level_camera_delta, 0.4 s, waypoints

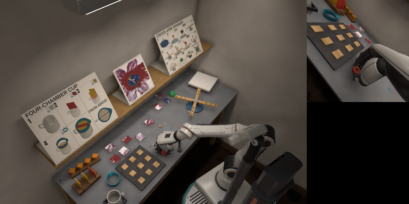R 77 1379 925, 0 100 0, -94 0 34, 24, tips 22 43 176, 33 88 178, 9 87 178, -14 57 86, -29 56 78. Base. Camera 2202, 0 70 71, 100 0 0

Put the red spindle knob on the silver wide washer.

R500495500500500500484t502520495i499490497m500491496r499501495l499502495 B500500500
